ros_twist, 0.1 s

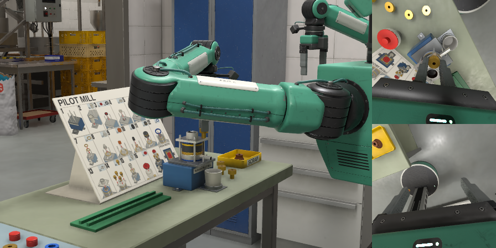R 417 -283 304, -1 -1 -100, 0 -100 1, 110. L 461 234 170, 0 0 -100, -80 60 0, 24. Camera -549 1366 440, 68 -71 -17, -72 -69 0

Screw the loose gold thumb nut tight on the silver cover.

right_twist: {linear: {x: 0.001, y: -0.003, z: 0.000}, angular: {x: 0.00, y: 0.00, z: 0.00}}
right_gripper: {position: 0.110}
left_twist: {linear: {x: 0.000, y: 0.000, z: 0.000}, angular: {x: 0.01, y: -0.02, z: -2.18}}
left_gripper: {position: 0.000}
